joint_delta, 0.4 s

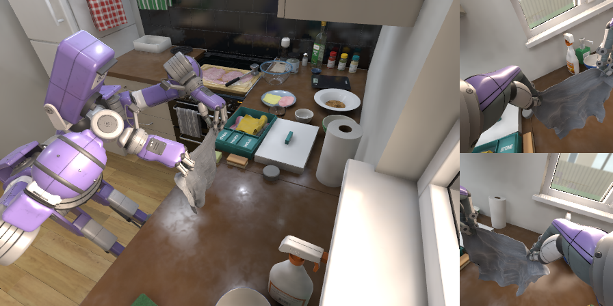R joints 145 47 -79 113 76 -78 83, 534 -86 266, 21 35 -91, 98 -13 17, 0, tips 17 38 125, 22 52 126, 7 51 126, -13 47 122. L joints 128 38 -57 104 71 -91 57, 555 82 267, 14 -23 -96, -98 13 -17, 0, tips 14 -44 124, 22 -50 126, 5 -50 126, -12 -47 121. Torso joints 370. Base. Camera 815 -534 754, -25 71 -66, 96 29 -5

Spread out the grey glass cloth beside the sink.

R511516525573565443560500t504542476i497474487m498486493r500501500 L497529523579567436559500t507463478i496525487m500512493r500500500 B500500500
